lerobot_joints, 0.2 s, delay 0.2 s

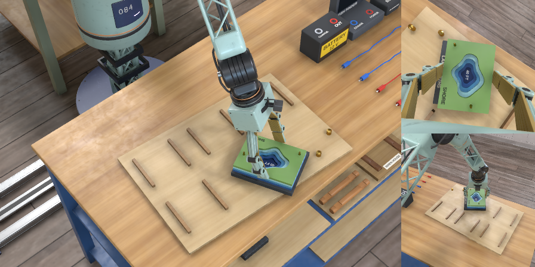R joints 8 54 90 26 23 -57, 981 -69 74, 28 14 -95, 45 -89 0, 129. Torso joints 153. Camera 1712 -822 1500, -51 36 -78, 62 78 -5
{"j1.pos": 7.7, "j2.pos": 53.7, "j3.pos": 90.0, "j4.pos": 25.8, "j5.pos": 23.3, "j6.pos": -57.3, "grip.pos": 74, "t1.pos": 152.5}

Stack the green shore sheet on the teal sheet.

{"j1.pos": 7.7, "j2.pos": 53.9, "j3.pos": 89.9, "j4.pos": 26.0, "j5.pos": 23.5, "j6.pos": -57.5, "grip.pos": 80, "t1.pos": 152.5}
